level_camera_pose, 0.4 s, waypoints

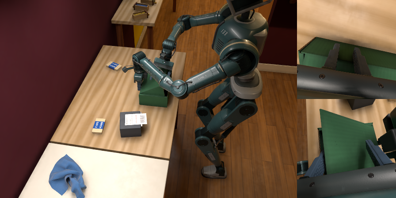R 36 1014 1199, -29 74 -60, -95 -26 15, 81. L -75 1076 1217, -2 100 0, 16 0 99, 30. Base. Camera 1147, -2 70 72, 100 2 0
R509753550471574440405474515081 L481769554498600500516500599030 B500500500

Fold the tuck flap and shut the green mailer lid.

R509757550469574440405473516080 L482769554498600500516500599030
